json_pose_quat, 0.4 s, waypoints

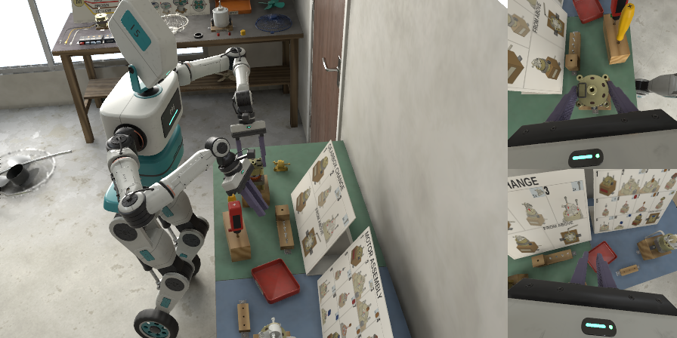R 526 -314 278, 51 -8 -85, -15 -99 0, 20. L 427 36 169, 19 -46 -87, -93 -38 0, 72. Base. Camera 777 -1526 1456, -17 76 -63, 98 18 -4
{"right": {"position": [0.526, -0.314, 0.278], "rotation": [0.022, 0.960, -0.075, 0.270], "gripper": 0.020}, "left": {"position": [0.427, 0.036, 0.169], "rotation": [0.143, 0.801, -0.539, 0.216], "gripper": 0.072}, "base": [0.000, 0.000, 0.000]}

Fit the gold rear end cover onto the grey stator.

{"right": {"position": [0.526, -0.313, 0.278]}, "left": {"position": [0.427, 0.036, 0.163], "rotation": [0.143, 0.801, -0.539, 0.217], "gripper": 0.062}}
